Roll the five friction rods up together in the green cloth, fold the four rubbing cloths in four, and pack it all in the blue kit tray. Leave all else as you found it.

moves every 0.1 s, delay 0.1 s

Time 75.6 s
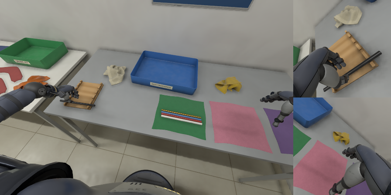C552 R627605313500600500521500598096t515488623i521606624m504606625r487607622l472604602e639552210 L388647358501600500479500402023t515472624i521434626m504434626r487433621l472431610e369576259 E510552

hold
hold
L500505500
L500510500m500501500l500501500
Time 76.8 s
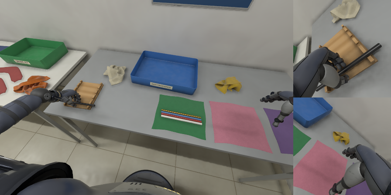C552 R627605313500600500521500598096t515488623i521606624m504606625r487607622l472604602e639552210 L388655358500600500479500402023t515472624i521434626m504435625r487433621l472432610e371583260 E510552

Lt500495500i500507500m500505500r500505500l500506500
hold
Lt500495500i500507499m500506500r500505500l500506500
Lt500496500i500507499m500506500r500505500l501506500
Lt500496500i500502500m500506500r500505500l500506500
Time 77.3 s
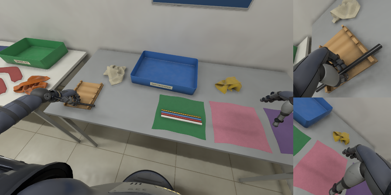C552 R627605313500600500521500598096t515488623i521606624m504606625r487607622l472604602e639552210 L388655358500600500479500402011t515467624i521441626m504441626r487439621l472439610e371583260 E510552

Lt500501500m500506500r500505500l500506500
Lt501494499i500504499m500501499r500507500l500505500
L500500500t501487496i500507497m500502498
Lt502480493i499509496m500503497r500502499
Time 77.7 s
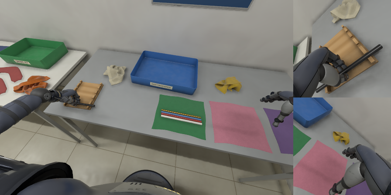C552 R627605313500600500521500598096t515488623i521606624m504606625r487607622l472604602e639552210 L388655358500600500479500402009t515468625i521443626m504444626r487445622l472446610e371583260 E510552

Li499509497r501504498
hold
Lt501483494i500510496m500504498r501503499
hold
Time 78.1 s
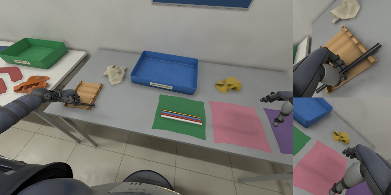C552 R627605313500600500521500598096t515488623i521606624m504606625r487607622l472604602e639552210 L388655358500600500479500402008t515466624i521443626m504443625r487445622l472447610e371583260 E510552

hold
L500487500500499500500
L502474500
L510465499
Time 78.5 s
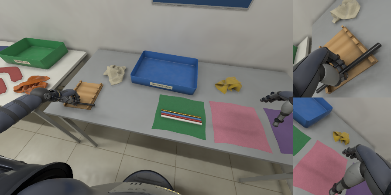C552 R627605313500600500521500598096t515488623i521606624m504606625r487607622l472604602e639552210 L388651358500600500479500402008t515466624i522443625m504443625r488445622l472447610e370578259 E510552

L522464497499500500500
L534471496
L542482495
L547492495
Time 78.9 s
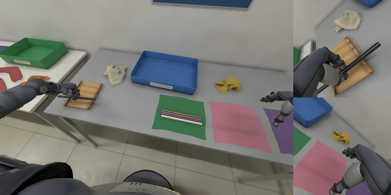C552 R627605313500600500521500598096t515488623i521606624m504606625r487607622l472604602e639552210 L399638357500600500480500402008t515466624i522443625m504443625r488445622l472447610e368573260 E510552

L548498495501501500500
L549500495
L549500495
L549500495500501499500
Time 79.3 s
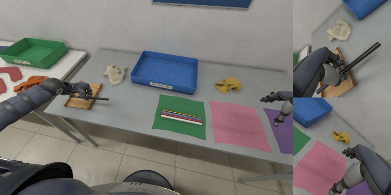C552 R627605313500600500521500598096t515488623i521606624m504606625r487607622l472604602e639552210 L420637355500600501479501402008t515466624i522443625m504443625r488445622l472447610e374585263 E510552

L549500495
L549500495
L549500496501501500500
L549501495
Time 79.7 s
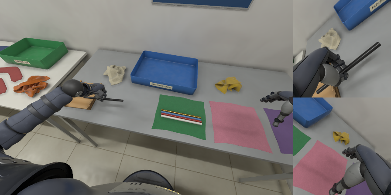C552 R627605313500600500521500598096t515488623i521606624m504606625r487607622l472604602e639552210 L442637353500600501478501402008t515466624i522443625m504443625r488445622l472447610e384599270 E510552

L549501495
L548500495t500483494i499510497r500504498
L548500495501501500500
L548501495
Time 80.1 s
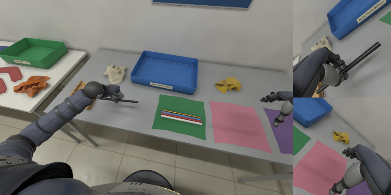C552 R627605313500600500521500598096t515488623i521606624m504606625r487607622l472604602e639552210 L463638351500600502477502403008t515466624i521442626m504443625r488446621l472447610e398610278 E510552

L549501495
L549501494501501499500
L548501494
L547501494
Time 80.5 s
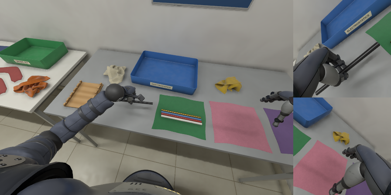C552 R627605313500600500521500598096t515488623i521606624m504606625r487607622l472604602e639552210 L484638349501600503476503403008t515466624i521442626m504444625r487446621l472447610e415617284 E510552

L548501494
L548501493e540506512
L548501493501501500500
L548501493
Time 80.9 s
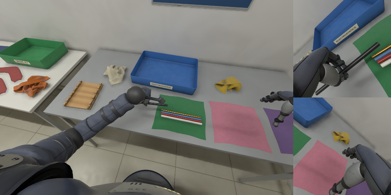C552 R627605313500600500521500598096t515488623i521606624m504606625r487607622l472604602e639552210 L505639346501600503476503403008t515466624i521442626m504444625r487446621l472447610e432620289 E510552

L548501492
L548502491
L547502491501501499500t499483494i499511496m501503499r501502499
L547505491e537496501
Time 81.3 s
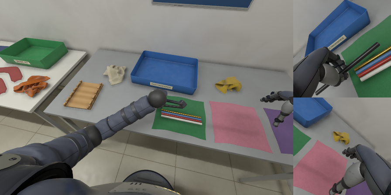C552 R627605313500600500521500598096t515488623i521606624m504606625r487607622l472604602e639552210 L526639343501600504475504403008t515466624i521442626m504444625r487446621l472447610e451620290 E510552

L546508490501502500500e535494502
L543516490e527489508
L539522491500502499500e520485514
L528520494500502499500e514485514
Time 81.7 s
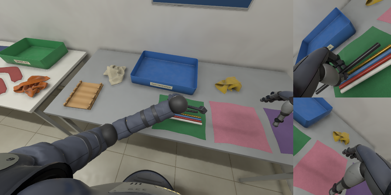C552 R627605313500600500521500598096t515488623i521606624m504606625r487607622l472604602e639552210 L546645339501600505473505404008t515466624i521443626m504443625r488445621l472447610e463616294 E510552

L517514496e509489511
L508506498e504494506
hold
hold
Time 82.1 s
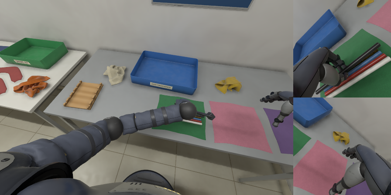C552 R627605313500600500521500598096t515488623i521606624m504606625r487607622l472604602e639552210 L553650337501600505471505404008t515466624i521443626m504443625r488445621l472447610e466613296 E510552

L499500500
hold
hold
L499502500500501500500
L499504500e497497505
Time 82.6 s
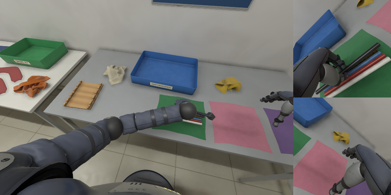C552 R627605313500600500521500598096t515488623i521606624m504606625r487607622l472604602e639552210 L553650338502600505471505404008t515466624i521443626m504443625r488445621l472447610e465613296 E510552

L499507499500501500500e496495507
L499508499500502500500e496496506
L498508499
L498508500500502500500
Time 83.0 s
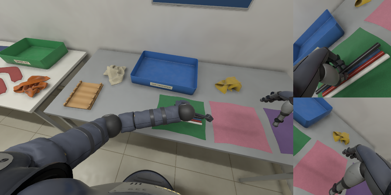C552 R627605313500600500521500598096t515488623i521606624m504606625r487607622l472604602e639552210 L552654337502600505469505405008t515466624i521443626m504443625r488445621l472447610e464611299 E510552

L499506500
L499504499
hold
hold
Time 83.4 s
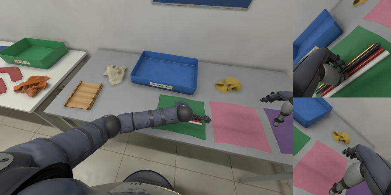C552 R627605313500600500521500598096t515488623i521606624m504606625r487607622l472604602e639552210 L552656337502600505468505406008t515466624i521443626m504443625r488445621l472447610e463612298 E510552

hold
Lt499492497i500506498m500501499r500501499
Lt501500500i500501500m500501500r500501500
Lt500501500i500498500m500498500r500499500l500498500
Lt500502500i500497500m500497500r500497500l500497500
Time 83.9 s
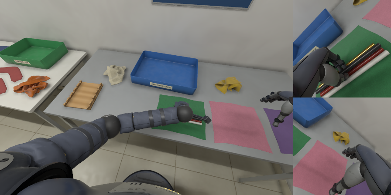C552 R627605313500600500521500598096t515488623i521606624m504606625r487607622l472604602e639552210 L552656337502600505468505406011t516468625i521442626m504443625r488445621l472447610e463612298 E510552

Lt499503500i500496500m500496500r500495500l500495500
Lm500496500
Lt500501500i500497500m500497500r500495500l500494500
Lr500496500l500494500
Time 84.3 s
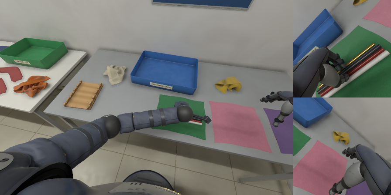C552 R627605313500600500521500598096t515488623i521606624m504606625r487607622l472604602e639552210 L552656337502600505468505406017t515470625i521438626m504438625r488440621l472441610e463612298 E510552

Lt500499500l500493500
hold
Li500501500
hold
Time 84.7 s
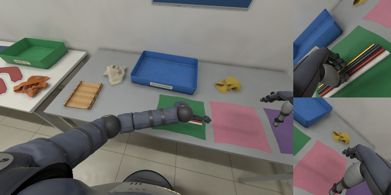C552 R627605313500600500521500598096t515488623i521606624m504606625r487607622l472604602e639552210 L552656337502600505468505406017t515469625i521437626m504437625r488437621l472434610e463612298 E510552

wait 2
R493505501500499500500t500504501i500498501m500499500r500497500l500498501 L500496500
R486511501500498500500t500513503i500493502m500496500r500494500l500496502 L500492500t500501500i500499500m500499500r500499500
R479516501501497500500t500504501i500496501m500495500l500497501 L500488500
R475520501501496500500t500505500i500494500m500492500r500492500l500496502 L499486500m500499500r500499500l500499500
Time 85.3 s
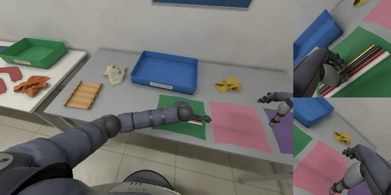C552 R623608313500600500519500598091t515496625i521601626m504604625r488602622l472601604e639552212 L552653337502600505468505406018t515470625i521437626m504437625r488436621l472434610e463612299 E510552

R473521501501495500500m500490500r500495500l500495503 L499487500
R473521501501495500500t500506500i500493500r500492500l501491504 L499490500t500501500i500499500m500499500r500499500
R474522500501496500500t500503500m500495500r500495500l501494503 L497492499500501501500
R474522499501497500500t500507500i500492500m500495500r500495500l500493502 L493494498500502501500t500501500i500498500m500499500r500499500l500499500
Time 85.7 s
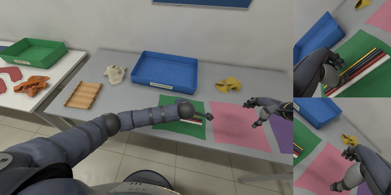C552 R611617314500600502512498599079t515500625i521594626m504593625r488593622l472593608e639553216 L552648337502600505467505406020t515471625i521436626m504436625r488435621l472433610e463611300 E510552

R473521497501497500500t500503500i500496500m500495500r500495500 L486495496500503500500t500501500r500499500
R474521496501497500500t500506500i500494500m500495500r500495500l500493501 L480496493t500501500m500499500r500499500l500498500
R474521495501497500500t500503500m500495500r500495500l500496500 L476496491500502500500r500499500e474503502
R474521494501497500500t500507500i500492500m500495500r500495500l500495500 L473497490500502500500t500501500i500499500m500498500r500499500e471502502
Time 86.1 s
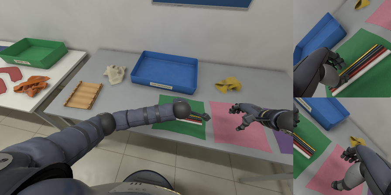C552 R600627312500600503508497600066t515506625i521587626m504587625r488587622l472586609e640555222 L545646335502600505464505407022t515472625i521434626m504435625r488434622l472432610e454612300 E510552

R474521495501497500500t500509500i500496500m500495500r500495500l500496500 L472497489500502500500
R475522496501497500500t500510500i500496500m500495500r500495500l500495500 L471498488499503500500t500502500r500499500l500499500
R475522496501497500500t500503500i500495500m500495500r500495500l500496500 L473499488t500501500
R476521497501497500500t500503500m500495500r500495500l500495500 L476499489500502500500
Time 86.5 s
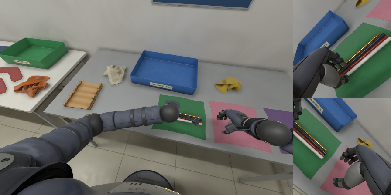C552 R589636310500600505503495600050t515515625i521581626m504581625r488581622l472580609e639559229 L533645330502600505461505408025t515473625i521434626m504433625r488433622l472431610e441613299 E510552

R482517499500497500500t500503500i500495500m500495500r500495500l500495500 L484500492500502500500
R488512500t500504500i500494500m500495500r500495500l500497500 L491502495
R491510500500499500500t500505500m500495500r500496500 L494503496500501501500
R491509500t500507498i500496499m500498499r500497500e497515503 L495503496500502501500
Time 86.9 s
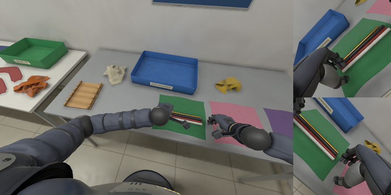C552 R582643310500600505500495600040t515519625i521573626m504574625r488575622l472575609e639563235 L527645326502600505459505409025t515473625i521434626m504433625r488433622l472431610e436614298 E510552

R490509500500498500500t500502500i500497500m500498500r500498500l500497500e496525495 L494503497
R489510500t500504499i500497499m500499500r500496500l500496500e494532490 L494505496500501500500
R489510501501498500500t501516496i500491498m500495499e491536488 L494508495500501500500
R490511501t500501500i501500500m500499500e489538485 L495510496500502500500
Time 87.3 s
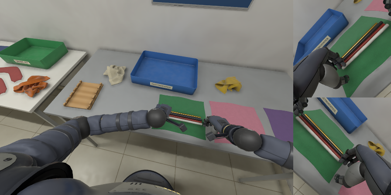C552 R577647310500600505498495600030t515524624i521569625m504572625r488571622l472572609e636577232 L524647325502600505457505410025t515473625i521434626m504433625r488433622l472431610e432614296 E510552

R491511501500499500500t501510498i500494499m500497499e485541483 L495511497
R490510501500498500500t499495502i500502501m500499501r500498500l500499500e481542482 L495510497500501500500
R490510501t500501500i500499500m500499500e478542481 L495510496500501500500
R494508500t500509497i500495499m500497499r500499500e480533483 L496508497500501500500
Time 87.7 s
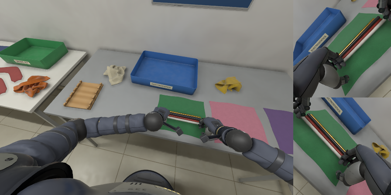C552 R573652310499600505495495600021t516531623i521565625m504569625r488568622l472570609e628594224 L522652323502600505455505411025t515473625i521434626m504433625r488433622l472431610e429615294 E510552

R498504499t500496501i500502501m500499500e489516490 L498504498
R500501500
hold
hold
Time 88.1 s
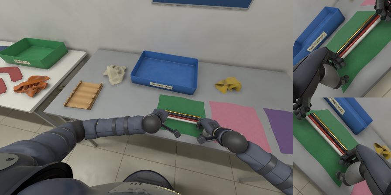C552 R572653310500600505495495600024t515528624i521567626m504568625r488568622l472570609e626598222 L522653322502600505454505411025t515473625i521434626m504433625r488433622l472431610e428615294 E510552

R499503500e495507497 L500503500t500501500i500499500r500499500
R499506500e489514492 L500506500m500499500l500499500
R499508501e483521488 L501508500499500499500
R500509501e479523487 L501509499
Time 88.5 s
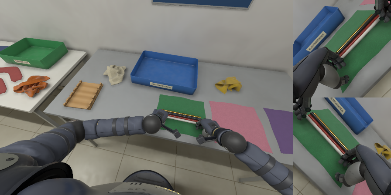C552 R572655311499600505495495600026t515526624i521567626m504568625r488568622l472570609e621604219 L522655323502600505454505411026t515474625i522433626m504432625r488432622l472430610e428616293 E510552

R501509500e482518489 L500509499
R501506499e488511493 L500506500
Re494505497
hold
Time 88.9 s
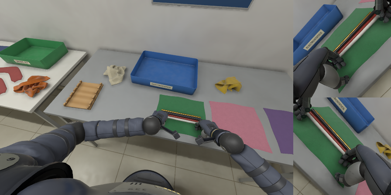C552 R572658311499600505495495600026t515526624i521567626m504568625r488568622l472570609e616609215 L522658322503600504454505411027t515474625i522433626m504432625r488432622l472430610e428616293 E510552

L500500500
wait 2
R499501500 L500501500
R500502500 L500503500
L500504500
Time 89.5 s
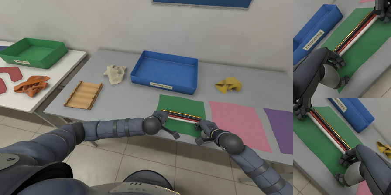C552 R572659311500600505495495600026t515526624i521567626m504568625r488568622l472570609e616609215 L522659322503600504454505411027t515474625i522433626m504432625r488432622l472430610e428616292 E510552

R500502500 L500504500t501500500
hold
hold
R500503501t500499500
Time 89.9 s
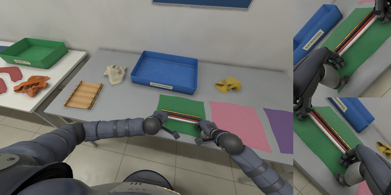C552 R572659311500600506495494600026t515526624i521567626m504568625r488568622l472570609e616609215 L522659323503600504454505411027t514474624i522433626m504432625r488432622l472430610e429616293 E510552

Ri500499499m500501500r500498500l500498500 Lt501499500i499503499m500501500r500503500l500503500
Rt500505499i500496499m500499500r500494500l500494500 L500504501t501498500i499501499m500502500r500502500l500502500
R501502502t501511498i500494499m500498500 L500504502t501497500i500502500m500503500r500503500l501503500
R501502503t502518495i499491498m500495499 L501504503t502493498i500504499m500501499r500505500l501505500
R500502504t502517495i499491498m500495499l501498500 L501504503t502485496i500509498m500503498r500505500l500505500
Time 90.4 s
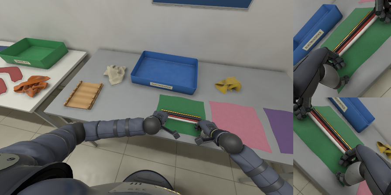C551 R572659311500600505495495600011t516537622i521561624m504565625r488562622l472565609e616610216 L522659323503600504454505411022t514472624i521436625m504435625r488436622l473434610e429616293 E510552

Rt499493502i500503501m500501500 L501503503t503478493i500512496m500505498r500504500l500504500
R500500502t499498501i500500501m500499500r500497500l500497500 Lt503478492i500512496m500506498
R500500502t501509497i500494498m500496499 L500501502m500505499r500502500l500502500
R500502502t502519492i500488496m500493498 L501502502i499507498m500504499r500503500l500503500
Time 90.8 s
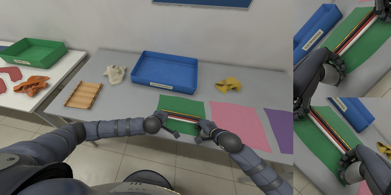C552 R572659312500600505495495600003t516542621i520557624m504562624r488560622l472562609e616610216 L523660324503600504454505411000t516452618i521445623m504441623r488440622l472438610e429616293 E510552

R500502502t502516493m500494498r500498500l500498500 L501502502t502491497i499508498m500503500r500503500
R500502502i500492497m500496499r500498500l500498500 L501503502i499509497m500503500r500503500l500503500
R499503502499500500500i499491497r500498500l500498500 L500504502t502490496i499510497m500503500r500503500l500503500
R499503503t502511496i499490497m500498500r500498500l500498500 L500504503t503489495i499511496m500503499r500503500l500503500
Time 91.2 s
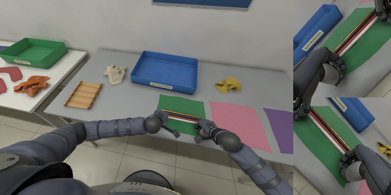C551 R572660313500600505495495600000t515548619i521555623m504556622r488557622l472559609e615610217 L523660325503600504454505411000t515452619i521445623m504444623r488444622l472442610e429616293 E510552

R500503503t502511495m500498500r500498500l500498500 L500504503t503488495m500503499
Rt500490505i500503502m500502503r500497500l500497500 L500504503i500511496r500502500l500502500
R500504502t500493505i500500502m500500503r500495500l501495500 L500504503m500503500
R500504503m500498502r500495500l501495500 L501504503t503487495
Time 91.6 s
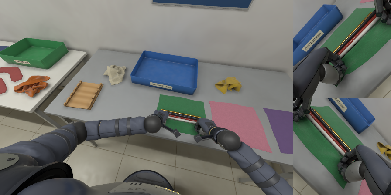C551 R572659314500600506495494600000t514543622i521554625m504556624r488554622l472556609e615611218 L524660326503600505454506411000t515452619i522446624m504445623r488447622l472444610e430616294 E510552

Rt501500502i500498501m500497501r500495500l500495500 Lt503487494i498512496m500503499r500501500l500501499
R501505501t501502501i500495500m500495500r500495500l500495500 Lt503486494m500504499r500502500l500502500
R501504500t501503501i500494500m500495500 Li498513495l500502500
Rt501504500i500493498m500495500 Lt504485493r500502500
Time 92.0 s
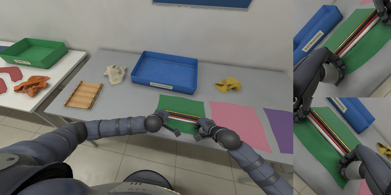C551 R572659315499600505495495600000t514543625i521553626m504551626r488547622l472549609e615611219 L524659326503600505454506411000t513452620i520447624m504447624r488448622l472446610e430616294 E510552

Ri500495498m500499499 Lm501504498l500502500
Rt502513495i499490497m500496498 Li500514494
Rt503524489i498486494m500493496 Lr500501500
Rt504530485i498482492m501491495
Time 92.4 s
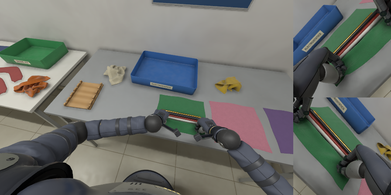C551 R572659314500600505495495600000t513544624i520552626m504550625r488547622l472549609e615611219 L524659326503600505454506411000t514451620i521447625m505447624r488450622l472448610e430616294 E510552

hold
Rm501492496
hold
Rt505526487
Ri498482492
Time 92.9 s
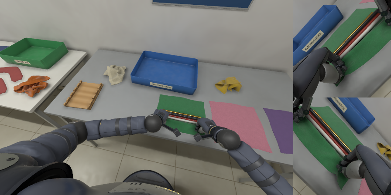C551 R572659315500600505495495600000t513546624i521551626m504549625r488547622l472549609e615611219 L524659326503600505454506411000t514451620i521447624m505447624r488450622l472448610e430616294 E510552

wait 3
R501501500 L499503501
R501499501 L499500501
R501496502 L500498501
R500493501 L500495501
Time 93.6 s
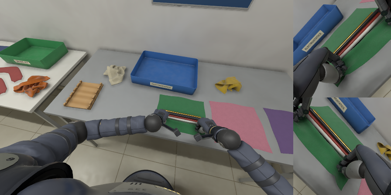C552 R572658314500600505495495600000t513546624i521551626m504549625r488547622l472549609e615610219 L523659326503600504454505411000t514451620i521447625m505447624r488450622l472448610e430616293 E510552

R500492501 L500492501
R500492501 L500492501
R500494501 L500494501
R500497501t502500500i500498499m501500500r500504500l500504500 Lt501506505i500503501m499502502r500503500l501503500
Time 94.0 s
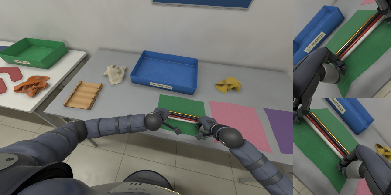C552 R572655315500600505495495600000t513546624i521551626m504549625r488547622l472549609e616610220 L524656326503600504454505411000t514451620i521447625m505447624r488450622l472448610e430615294 E510552

R500499500 L500499500r500499500l501500500
Rt502503499i500496498m500499499 Lt501505502m500501500l500498500
R500500500t502510496i499493497m500498498 Lt501493497i499508497m500503498
Rt501506497i499495498m500499499 Lt501494498i499506498m500502499
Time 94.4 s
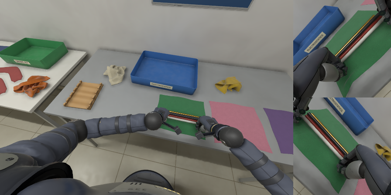C552 R572655315500600505495495600000t514545624i521552626m504550625r488551622l472553609e616609220 L524656326503600504454505411000t514456624i522448626m504448625r488449622l472447610e430615294 E510552

Rt500502499i500497499 Lt501496499i499504498
hold
hold
R500498500 L500500500500501500500t501497499i500504499
R502491499t500502499i499498499m499500500r500501500l500501500 L499496497500505500500t501498499i500503499m500501500r500499500l500499500
